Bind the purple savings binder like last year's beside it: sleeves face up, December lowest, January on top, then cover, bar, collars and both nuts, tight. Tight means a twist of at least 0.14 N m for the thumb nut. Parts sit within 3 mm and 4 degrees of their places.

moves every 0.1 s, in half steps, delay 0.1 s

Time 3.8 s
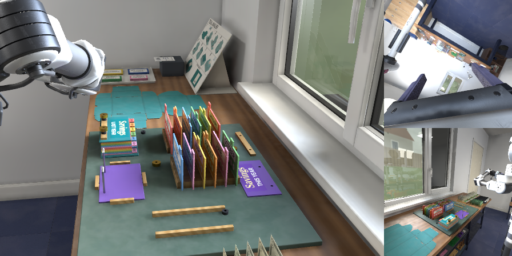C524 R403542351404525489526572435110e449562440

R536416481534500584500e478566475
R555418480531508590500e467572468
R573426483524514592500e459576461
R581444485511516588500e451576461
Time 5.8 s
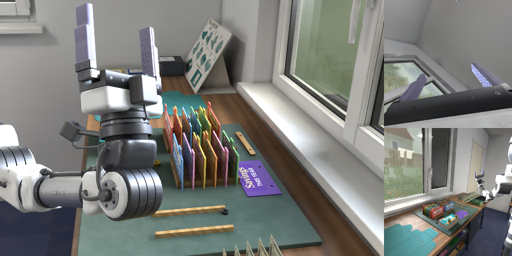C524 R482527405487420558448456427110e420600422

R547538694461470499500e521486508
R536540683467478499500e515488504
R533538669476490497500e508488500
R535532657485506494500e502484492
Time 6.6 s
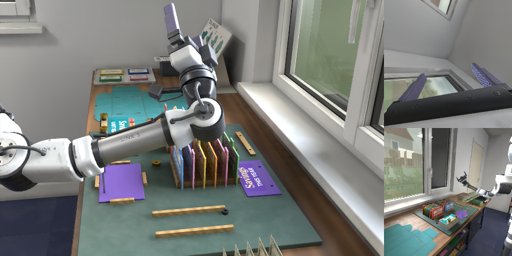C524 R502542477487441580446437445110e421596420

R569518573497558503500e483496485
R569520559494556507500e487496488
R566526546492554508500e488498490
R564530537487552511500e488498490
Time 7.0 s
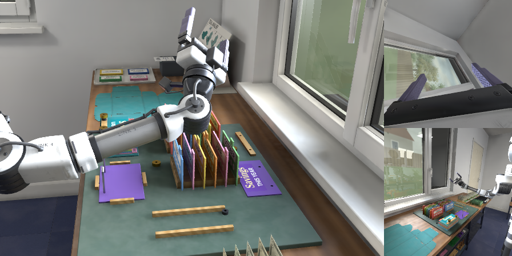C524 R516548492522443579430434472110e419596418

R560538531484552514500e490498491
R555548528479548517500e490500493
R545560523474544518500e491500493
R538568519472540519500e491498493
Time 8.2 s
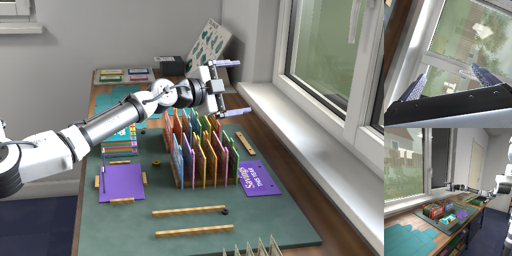C524 R537588500588512547486414548110e417598418

R513530475533530551500
R511528474539534553500
R508526477545536554500
R504528485545536554500
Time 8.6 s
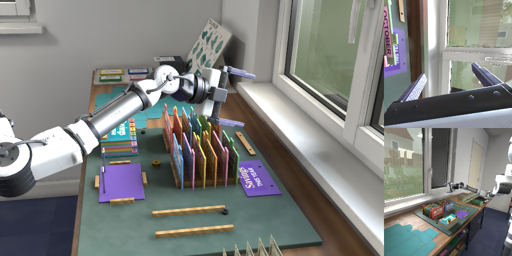C524 R540594494587537532531407522110e422600423

R497536497543534556500
R490542512538528558500
R483544531531520561500
R475542545522508556500
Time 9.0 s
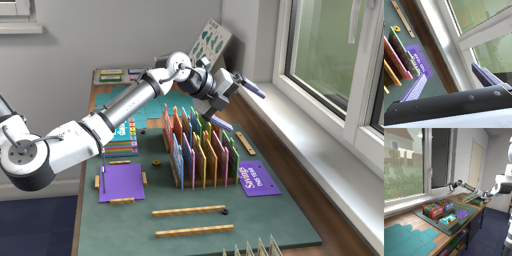C524 R539602495572563529568429483110e430599430

R470536554513496549500
R468528555507490541500
R468520555505486535500
R469514552504482530500e530476525
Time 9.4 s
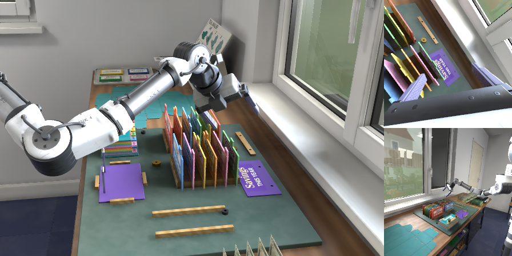C524 R532609507546581537589459480110e438595437

R469508550505480526500e529474523
R471502546504480524500e526476524
R474500542504482522500e523480523
R475498539503482518500e519484522
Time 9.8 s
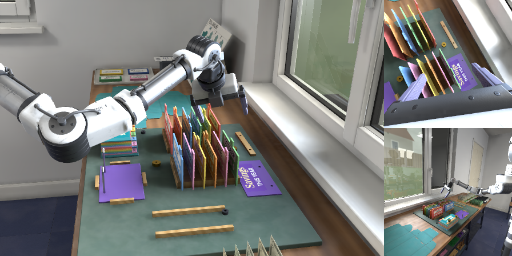C524 R526611517523587545597478492110e444590442

R476496535504484516500e517484519
R479492529504486514500e514484516
R480494526503486511500e512486516
R483494524504488509500e512488516
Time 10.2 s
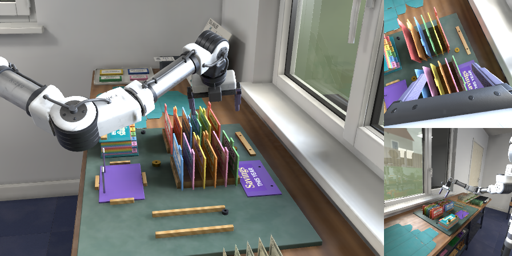C524 R521610525508587549599490503110e447586446

R486494519504490509500e511490513
R489494516502492507500e507492510
R490494512503494505500
R493496509501496504500
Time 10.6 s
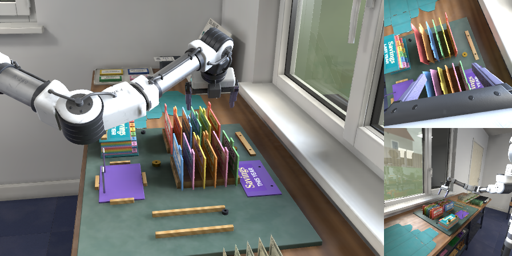C524 R518609529499586551599495510110e449585449

R496498505
hold
hold
hold
B501498500
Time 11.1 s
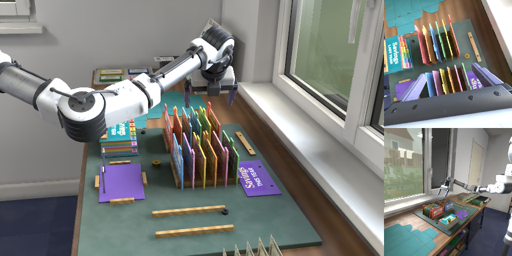C524 R517608530497586551599497511110e449584449

B502492500
B505484500
B507477501
R501500498 B509471501
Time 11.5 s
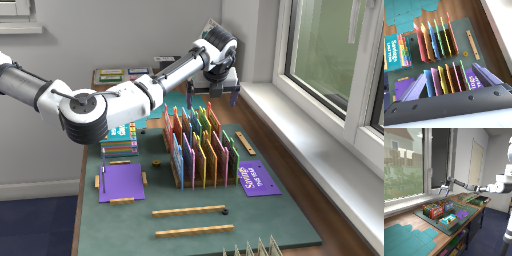C524 R520608524497586551599497512110e452584444

B510466501
B511463500
B511462500
B511461501
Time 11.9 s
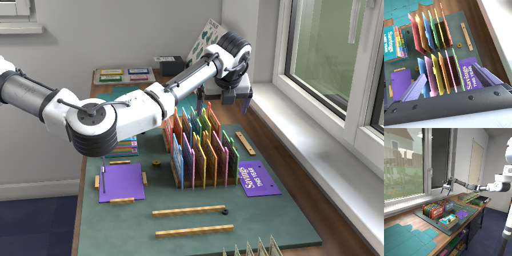C524 R527608510497586551599497512110e459584429

B511462501
B511465501
B510470501
B508475501
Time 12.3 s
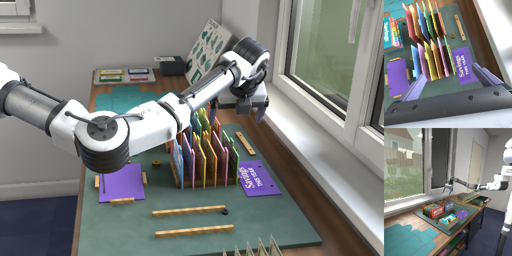C524 R534608496497586551599497512110e467584415

B505481500
B503488500
hold
hold
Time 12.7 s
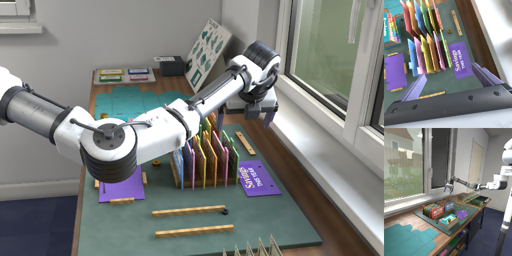C524 R537608491497586551599497512110e469584410

hold
hold
hold
hold
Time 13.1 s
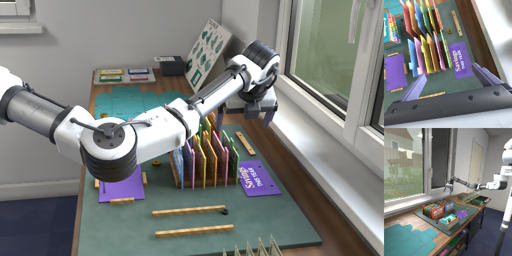C524 R537608491497586551599497512110e469584410

hold
E502502
E517517
E540542
E559562
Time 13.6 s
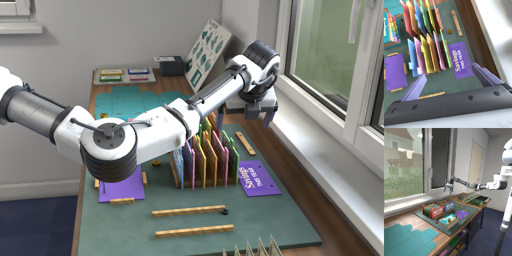C524 R537608491497586551599497512110e469584410

E560564
E542545
hold
hold
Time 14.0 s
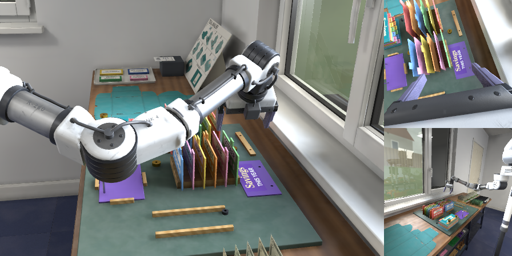C524 R537608491497586551599497512110e469584410

hold
hold
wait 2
R481504504500500500485
R456510510499498502460
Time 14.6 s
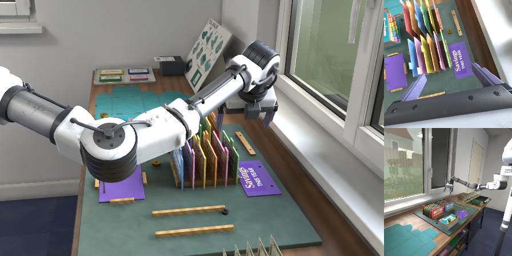C524 R536608491497586551599497512110e469585410

R434516515499496502460
R421520521499496502460
R412522523498496503460e474532477
R411524522498496503460
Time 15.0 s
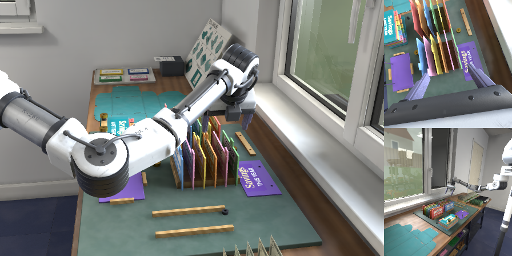C524 R521612495495586550599498514077e464593405

R423536518499496502460
R442548513501496503462
R469548509501498503500
R488538504
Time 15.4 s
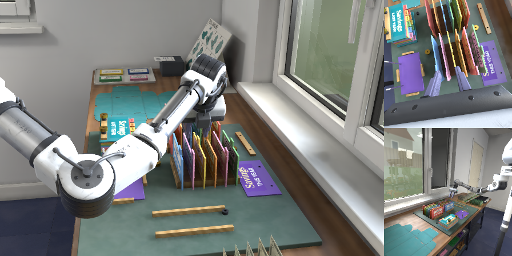C524 R506620499492586550599499517020e458601403

R497520501
R500506500
hold
hold
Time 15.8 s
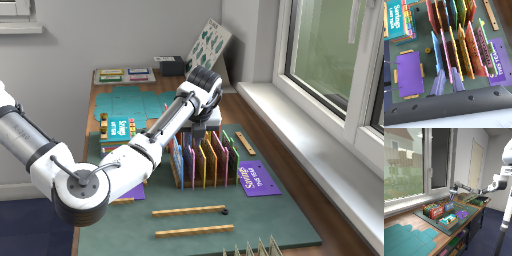C524 R505624499492586550599500517018e457603403

hold
R501516498
R503536499498500499500e492510497
R502550501e488514500
R502552501e487520501
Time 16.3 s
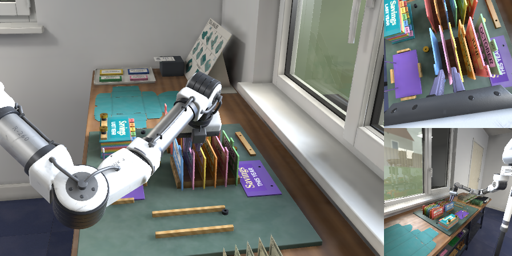C524 R506631499492587549599500517018e456605403

R502544501e487520501
R500532500
R500518500498500499500
hold
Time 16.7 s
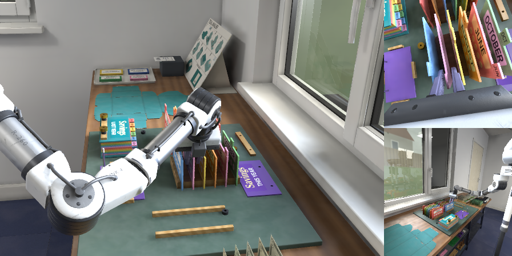C524 R506638499492587549599499517018e454608404

hold
R500498500500500500482
hold
hold
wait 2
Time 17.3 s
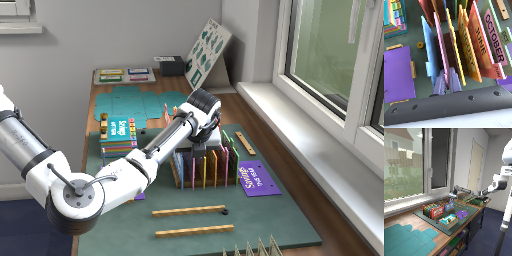C524 R506638499492587548599499517004e454608404

hold
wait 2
R500478500
R500452500
R500426500
